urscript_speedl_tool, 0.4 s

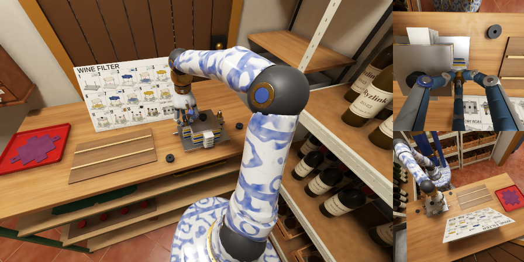R -46 472 486, 1 100 -2, -98 2 20, 16, tips 0 -16 146, 15 8 146, -13 8 146. Base. Camera 592, 0 74 67, 100 0 0

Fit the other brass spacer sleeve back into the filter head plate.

speedl(in_tool([0.000, 0.000, 0.003, 0.00, 0.00, 0.00]), a=5)
rq_move(208)
set_thumb([0.000, -0.018, 0.000])
set_index([0.018, 0.011, -0.002])
set_middle([-0.018, 0.011, -0.002])
set_base([0.000, 0.000, 0.000])
